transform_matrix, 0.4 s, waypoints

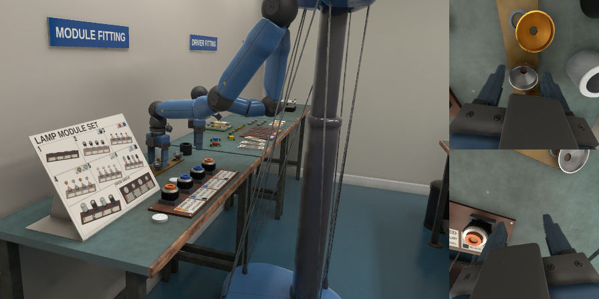R 390 -133 898, 0 1 -100, 30 -95 0, 62. L 539 -23 839, 0 0 -100, 89 -46 0, 62. Base. Camera 94 1486 1314, 11 -96 -25, -99 -12 4
right matrix: 0.953 0.303 0.002 0.390 0.303 -0.953 0.006 -0.133 0.004 -0.005 -1.000 0.898; gripper: 0.062
left matrix: 0.460 0.888 0.001 0.539 0.888 -0.460 -0.002 -0.023 -0.001 0.002 -1.000 0.839; gripper: 0.062
base: 0.000 0.000 0.000

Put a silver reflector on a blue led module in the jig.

right matrix: 0.953 0.303 0.003 0.390 0.303 -0.953 0.006 -0.133 0.004 -0.005 -1.000 0.898
left matrix: 0.460 0.888 0.002 0.539 0.888 -0.460 -0.002 -0.023 -0.001 0.002 -1.000 0.836; gripper: 0.038
